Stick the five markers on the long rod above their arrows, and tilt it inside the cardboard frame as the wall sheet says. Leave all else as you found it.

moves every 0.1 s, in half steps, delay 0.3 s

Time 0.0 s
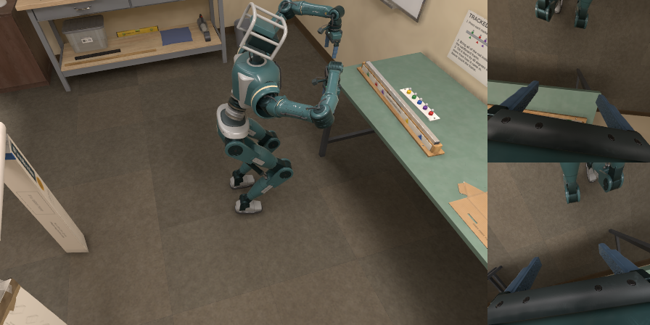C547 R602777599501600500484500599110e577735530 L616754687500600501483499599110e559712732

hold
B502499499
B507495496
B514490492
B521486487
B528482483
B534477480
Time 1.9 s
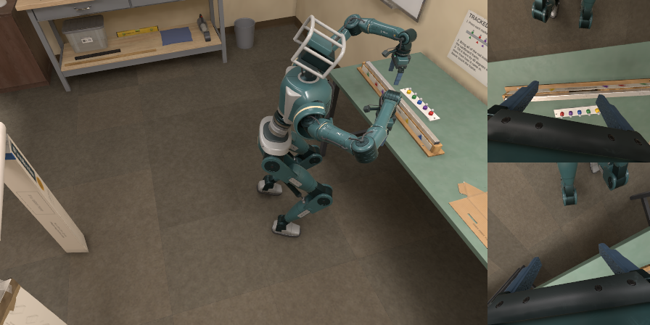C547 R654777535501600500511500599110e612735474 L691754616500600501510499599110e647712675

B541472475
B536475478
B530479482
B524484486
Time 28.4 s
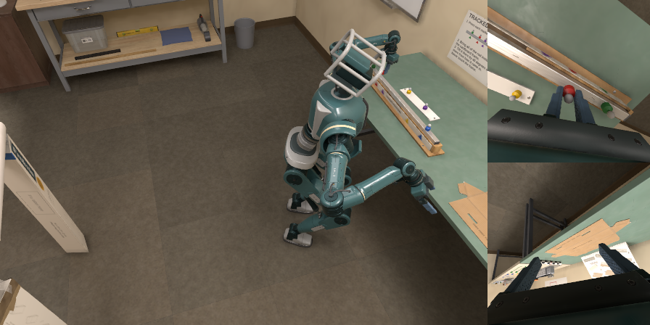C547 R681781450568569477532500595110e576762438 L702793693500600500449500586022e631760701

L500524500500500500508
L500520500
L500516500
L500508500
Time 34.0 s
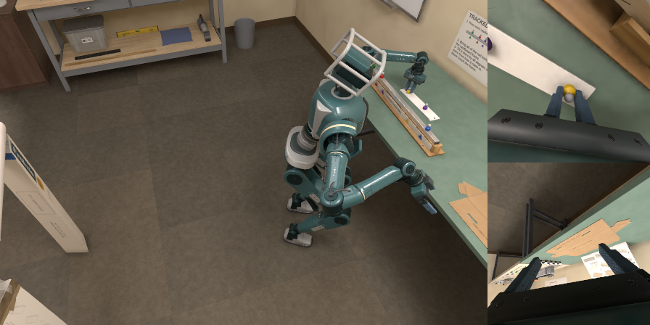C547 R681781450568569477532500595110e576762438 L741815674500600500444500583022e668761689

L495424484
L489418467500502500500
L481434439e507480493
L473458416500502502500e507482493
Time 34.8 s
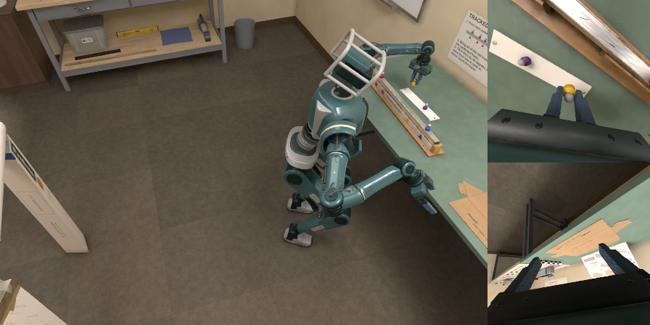C547 R681781450568569477532500595110e576762438 L737792659500600500445500584022e670756687

L467504396
L469502396500502502500
L469502398500504502500
L472502406
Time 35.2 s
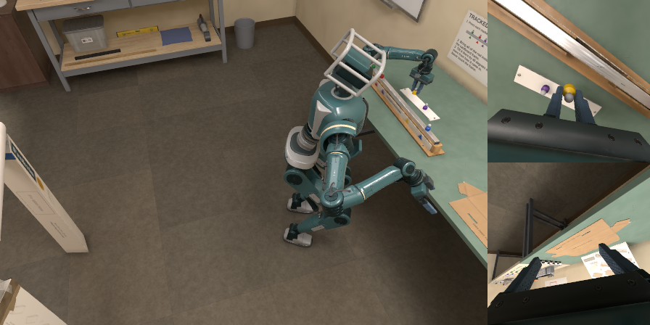C547 R681780450568569477532500595110e576762438 L730793636500600500447500585022e676755683

L476502424498502500500e528490470
L481502441
L489500461
L494500476
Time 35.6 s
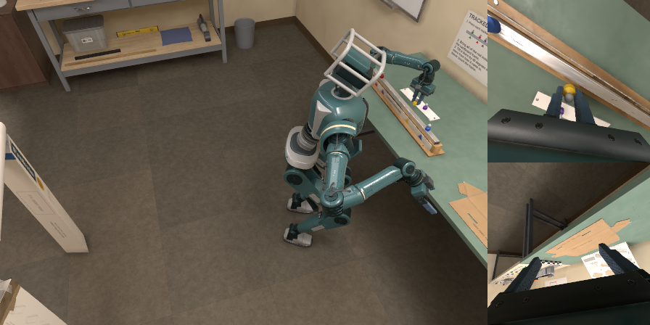C547 R681781450568570477532500595110e576762438 L724793615500600501448499586022e684754675

L497500488
hold
hold
L500500500
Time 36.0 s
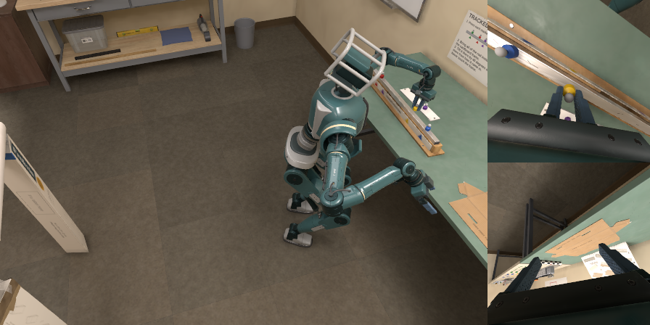C547 R681781450568570477532500595110e576762438 L721793607500600500449500586022e686754671

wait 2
L500512504500502500508
L502524506
L502528506
L500524504
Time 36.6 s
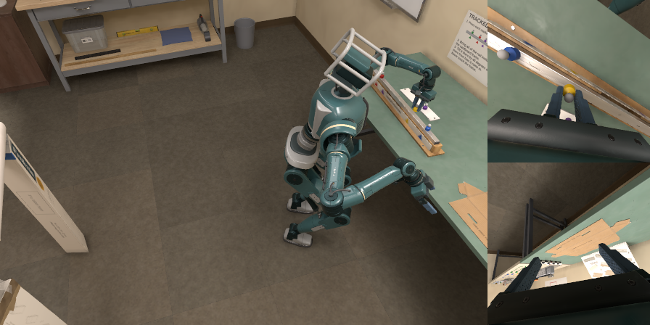C547 R681781450568569477532500595110e576762438 L721794607500600500449500586022e686754672

L500520500500500500508
L500516500
hold
L500506500
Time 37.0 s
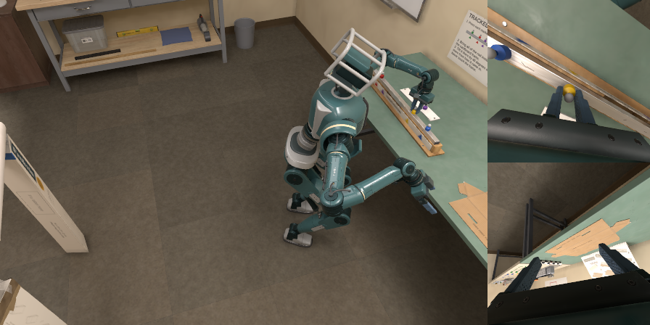C547 R681780450568569477532500595110e576762438 L722800608500600500449500586023e686756673

hold
hold
L500506500500500500521
hold
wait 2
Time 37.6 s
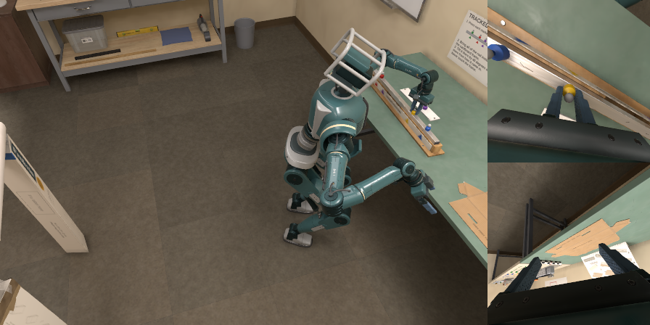C547 R681781450568569477532500595110e576762438 L722800608500600500449500586023e686756673

hold
hold
L500494500
L500482500
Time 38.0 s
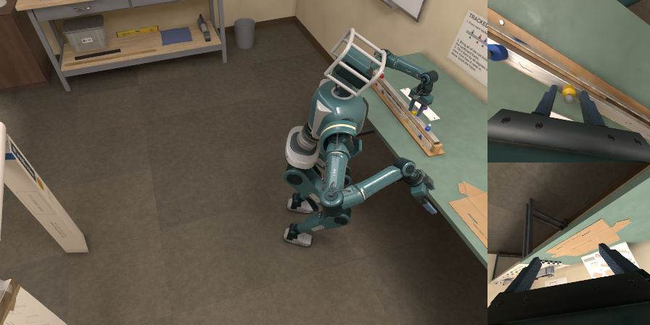C547 R681781450568569477532500595110e576762438 L722801608500600500449500586044e686757673

L500466500
L502450502
L511454511
L524474524500498500500
L541498539500496500500
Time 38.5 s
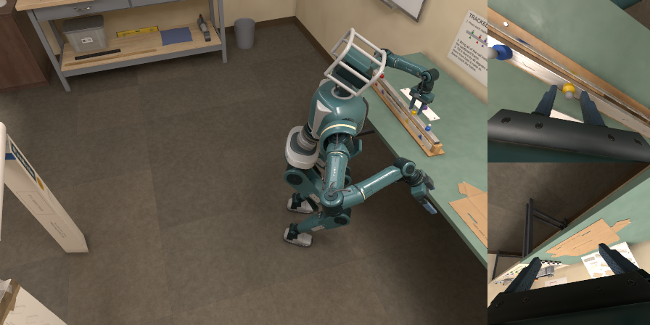C547 R681780450568569477532500595110e576762438 L722795608500600500449500586044e686754672

L556522551500496500500
L563536559500496500500
L567540563
L565538561500496500500
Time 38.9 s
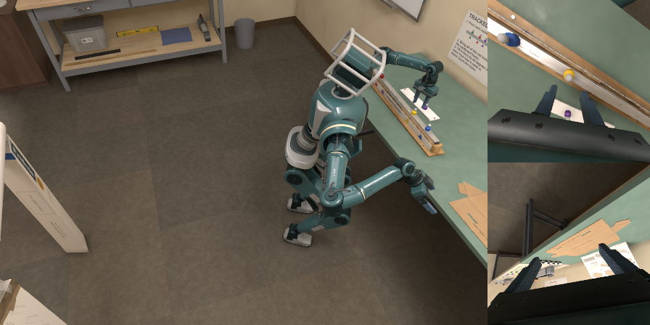C547 R681780450568569477532500595110e576762438 L728791614500600500448500585044e685754673

L561536557
L552532548502498498500
L543526539502498498500
L530518528
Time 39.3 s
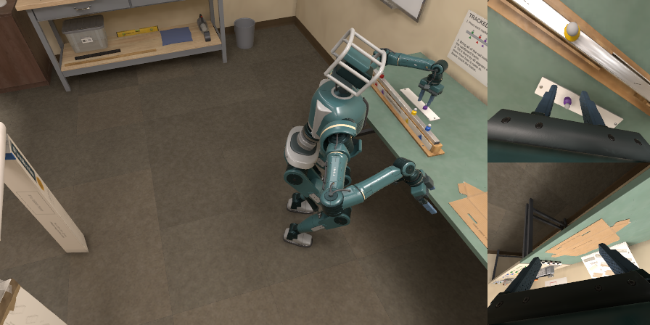C547 R681780450568569477532500595110e576762438 L742800628499600499445500584044e685757673

L519510516500498500500
L511506509
hold
hold
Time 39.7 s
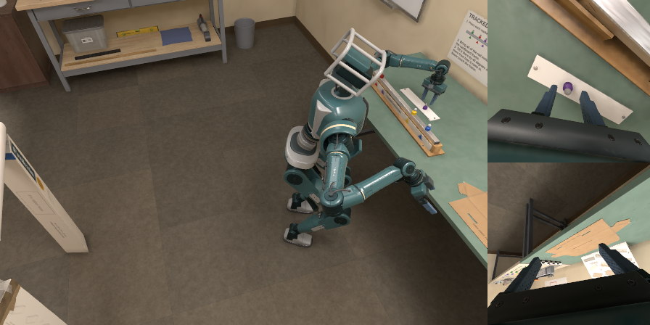C547 R681781450568569477532500595110e576762438 L751805636500600500444500583044e686759672

hold
hold
L502512500
L502526500
L500538500
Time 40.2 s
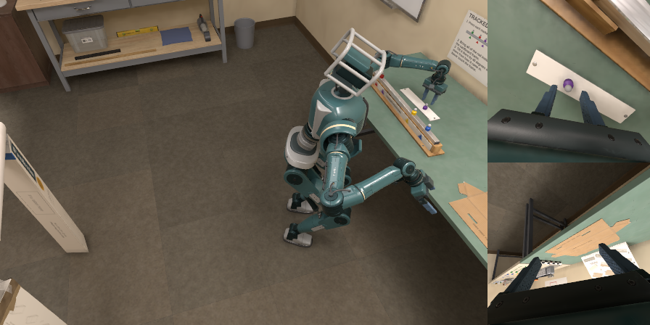C547 R681781450568569477532500595110e576762438 L752805636500600500444500583044e686759672

L500542500
L500534500e498506502
L500520500e498498502
L500506500
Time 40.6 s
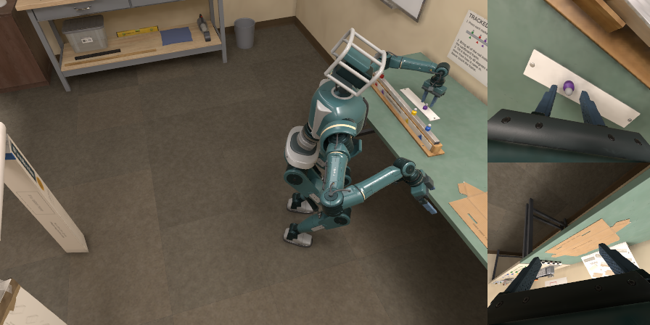C547 R681781450568569477532500595110e576762438 L752811636500600500444500583044e686761672

L500502500
hold
L500500500500500500460
L500500500500500500460
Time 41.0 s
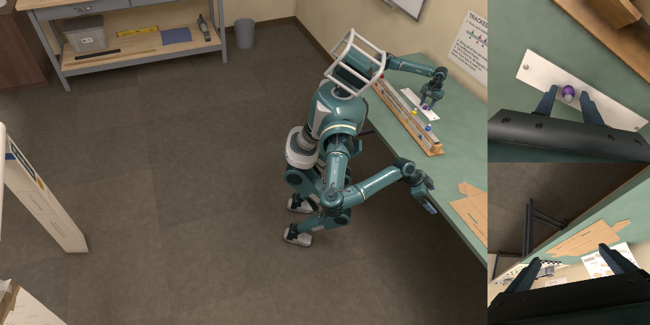C547 R681780450568569477532500595110e576762438 L752815636500600500444500583044e686761672

L500500500500500500460
L500500500500500500467
hold
hold
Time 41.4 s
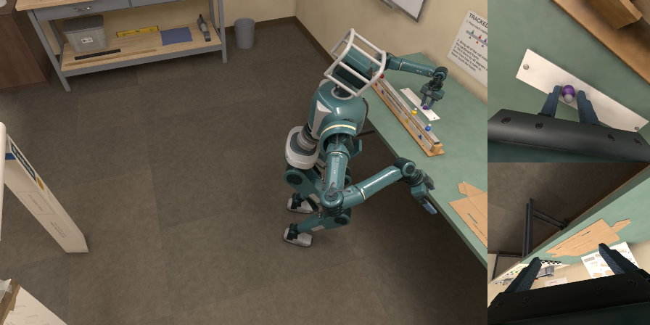C547 R681780450568569477532500595110e576762438 L752815636500600500444500583024e686761672

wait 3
L500490500
L500478500
L500458498
L498440500
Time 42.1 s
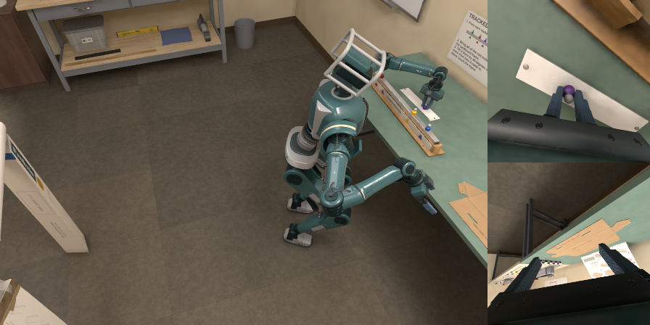C547 R681781450568569477532500595110e576762438 L752815636500600500444500583022e686761672

L487424509
L474418522500502500500
L451434542
L433460558500502500500
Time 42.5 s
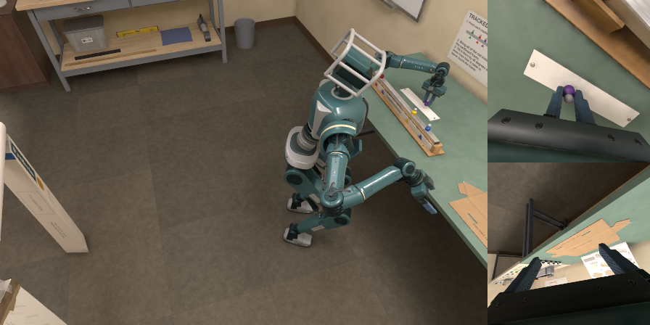C547 R681781450568569477532500595110e576762438 L751804637500600500444500583022e686757673

L421482569500502500500
L415496569500504502500
L414504571500504502500
L416506571
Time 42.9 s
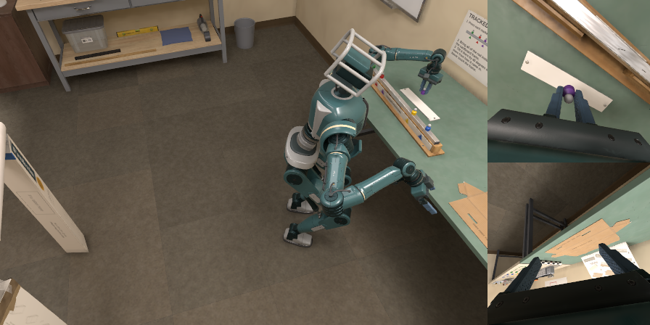C547 R681781450568569477532500595110e576762438 L739792646501600500445501584022e674755684

L419504569500502502500
L425504562502504502500
L436502552
L451502540500502500500
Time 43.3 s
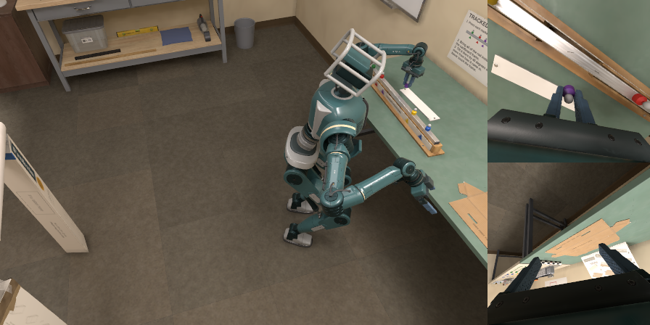C547 R681780450568569477532500595110e576762438 L721793661500600500447500585022e654757696

L470502527
L483502515
L493500507
L496500504
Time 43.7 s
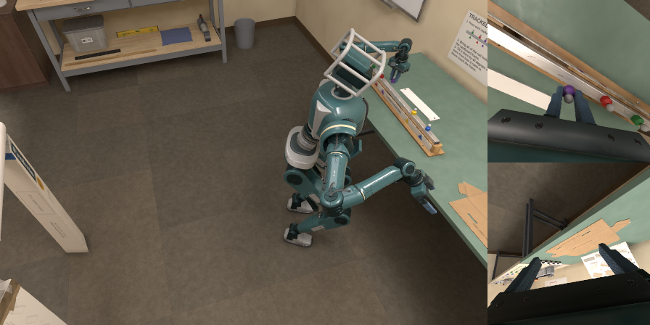C547 R681781450568569477532500595110e576762438 L708793672500600500449500586022e641759700

L498500502
hold
hold
L498512500500500500508
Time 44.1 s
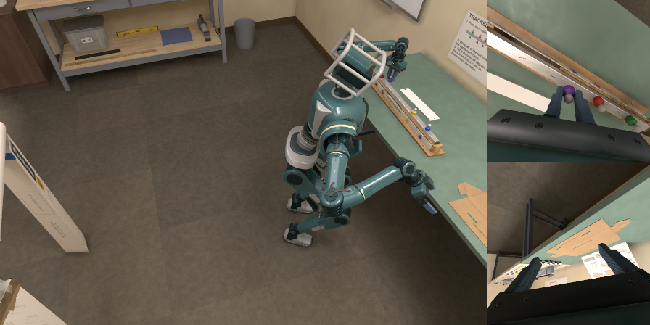C547 R681781450568569477532500595110e576762438 L707793673500600500449500586022e640759700

L496524502
L498528502
L500524500500500500508
L500520500
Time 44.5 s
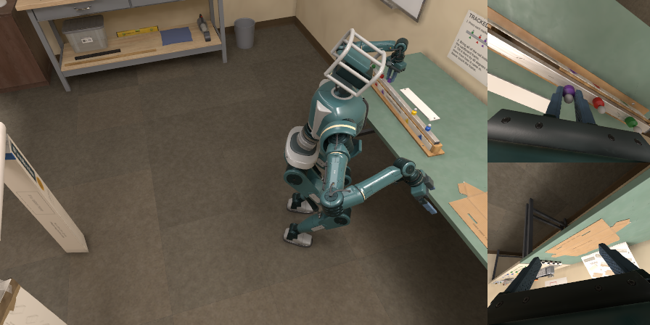C547 R681781450568569477532500595110e576762438 L706796673500600500449500586022e639759700

L500516500
L500508500
L500506500
hold
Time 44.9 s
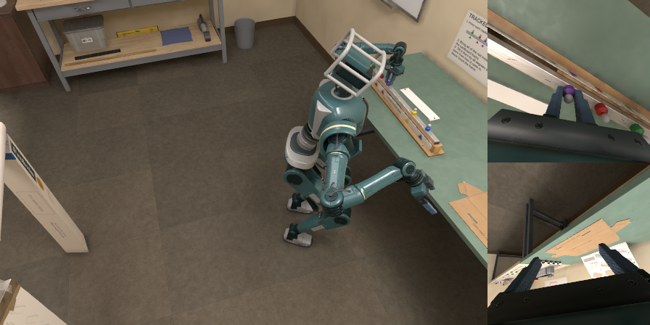C547 R681780450568569477532500595110e576762438 L706800673500600500449500586023e638759701

hold
L500506500500500500521
hold
hold
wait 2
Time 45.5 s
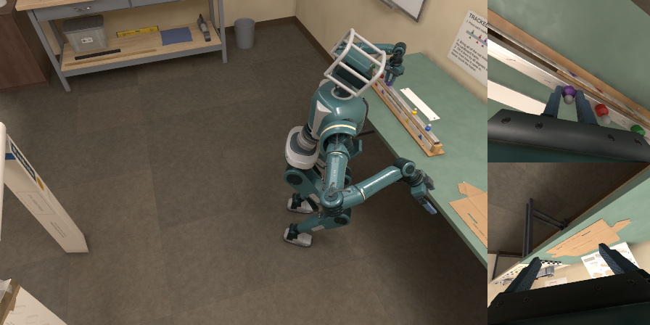C547 R681781450568570477532500595110e576762438 L706801673500600500449500586036e637759701

hold
L500492500
L500482500
L500464500
L500442498500498500500
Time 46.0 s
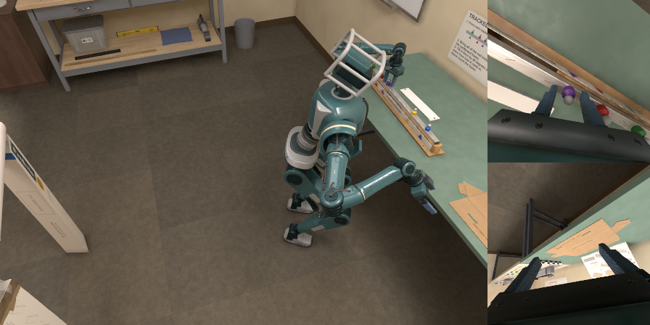C547 R681780450568569477532500595110e576762438 L706801673500600500449500586044e637759701

L501442492500492500500
L503464486500482502500
L504484480500474502500
L506496473500468500500
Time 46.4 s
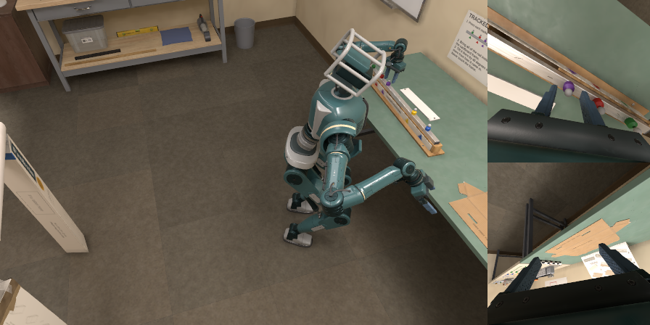C547 R681780450568569477532500595110e576762438 L706791673501600500448500585044e640758700

L506500471500464500500
L506502471498464500500
L506502473498464500500
L506502473500464500500
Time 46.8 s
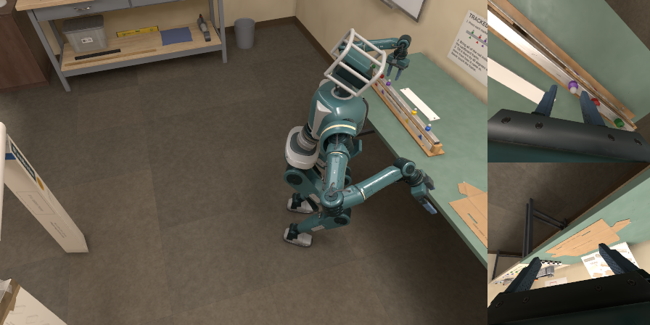C547 R681780450568569477532500595110e576762438 L707788668500600500431500572044e645758699

L508502473500464500500
L508502473500464500500
L506502473500464500500
L506502473498464500500
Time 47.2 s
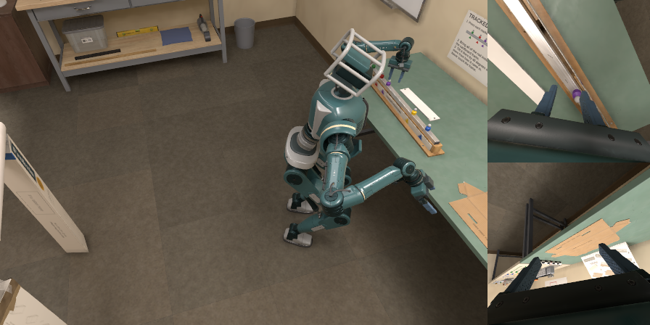C547 R681781450568569477532500595110e576762438 L709788662500600500414500551044e648758698

L506502473498464500500
L506502473500464500500
L506502471500464500500
L506502473500464500500e515492493
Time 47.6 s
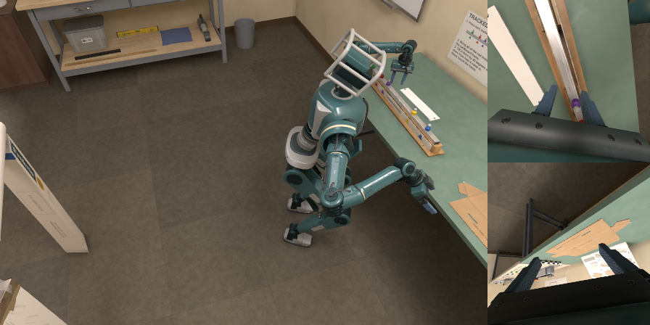C547 R681781450568569477532500595110e576762438 L710788657500600500403500525044e652758697

Re498502500 L506502473500464500500
L506502475500466500500e513496493
L504512480498474500500
L503526484498482500500
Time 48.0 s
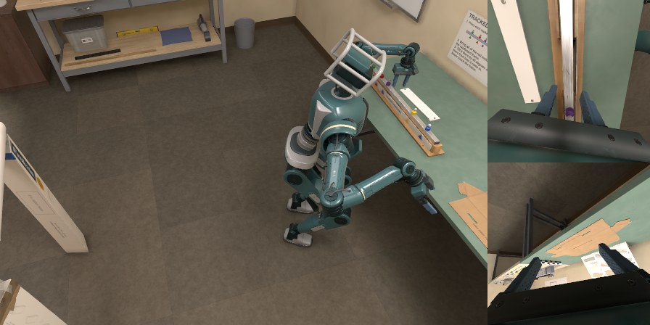C547 R681780450568569477532500595110e576762438 L711789651500600500400500497044e657757695

L501534490500488500500
L502526496
L500514500
L500506500
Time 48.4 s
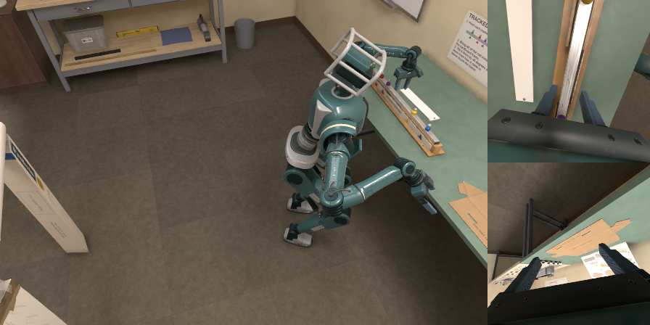C547 R681781450568569477532500595110e576761438 L712793646500600500402500479044e658757694

hold
hold
L502510502
L502520502
